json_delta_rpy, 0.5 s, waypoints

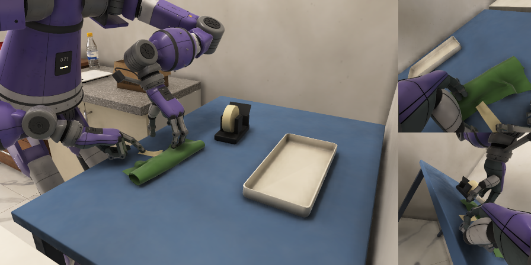R 293 -49 -13, 23 27 -94, 59 73 35, 0, tips 33 78 94, 29 110 121, 5 40 64, -10 38 59. L 367 43 44, -14 -1 -99, -99 -1 14, 62, tips 15 -8 124, 24 -85 125, 7 -85 125, -10 -40 66. Base. Camera 848 -525 396, -49 76 -42, 84 54 0

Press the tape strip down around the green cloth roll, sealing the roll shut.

{"right": {"position": {"x": 1.0, "y": -1.3, "z": -2.2}, "rotation": {"roll": -0.5, "pitch": 0.4, "yaw": -0.3}, "thumb": {"thumb_x": 0.5, "thumb_y": -0.6, "thumb_z": 0.8}, "index": {"index_x": -1.0, "index_y": -4.0, "index_z": 1.0}, "middle": {"middle_x": 0.0, "middle_y": 0.0, "middle_z": -0.1}, "ring": {"ring_x": 0.0, "ring_y": 0.0, "ring_z": -0.1}}, "left": {"position": {"x": 5.5, "y": 0.0, "z": -2.3}, "rotation": {"roll": 0.5, "pitch": 0.1, "yaw": 0.0}, "grip": 0.65, "thumb": {"thumb_x": 0.0, "thumb_y": 0.1, "thumb_z": 0.0}, "index": {"index_x": 0.2, "index_y": -0.6, "index_z": 0.9}, "middle": {"middle_x": -1.0, "middle_y": 0.1, "middle_z": 1.0}, "ring": {"ring_x": 0.0, "ring_y": 0.0, "ring_z": 0.1}}, "base": {"forward": 0.1, "left": -0.1, "turn_left": 0.0}}
